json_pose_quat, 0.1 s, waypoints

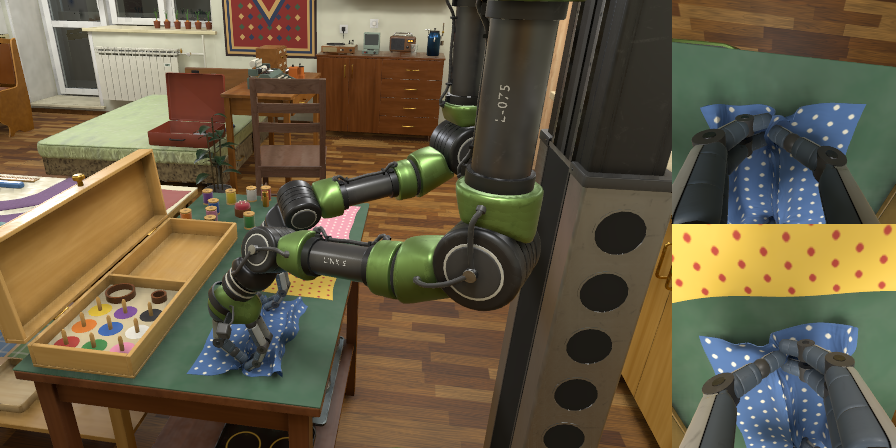R 430 -100 777, 0 0 -100, -100 1 0, 0, tips 0 -7 140, 12 3 143, -12 3 143. L 433 81 776, -1 0 -100, 100 -1 -1, 0, tips 0 -7 139, 12 -20 145, -12 -22 145. Base. Camera 176 769 1371, 11 -90 -42, -99 -13 1
{"right": {"position": [0.430, -0.100, 0.777], "rotation": [0.001, -0.705, 0.710, 0.001], "gripper": 0.000, "thumb": [0.000, -0.007, 0.140], "index": [0.012, 0.003, 0.143], "middle": [-0.012, 0.003, 0.143]}, "left": {"position": [0.433, 0.081, 0.776], "rotation": [0.003, -0.711, -0.703, 0.001], "gripper": 0.000, "thumb": [0.000, -0.007, 0.139], "index": [0.012, -0.020, 0.145], "middle": [-0.012, -0.022, 0.145]}, "base": [0.000, 0.000, 0.000]}

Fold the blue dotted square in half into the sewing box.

{"right": {"position": [0.430, -0.100, 0.787], "rotation": [0.002, -0.704, 0.710, 0.001], "thumb": [0.000, 0.011, 0.130], "index": [0.012, -0.014, 0.134], "middle": [-0.012, -0.014, 0.135]}, "left": {"position": [0.435, 0.081, 0.784], "rotation": [0.002, -0.711, -0.703, 0.001], "thumb": [0.000, -0.025, 0.126], "index": [0.012, -0.001, 0.138], "middle": [-0.012, -0.002, 0.138]}}
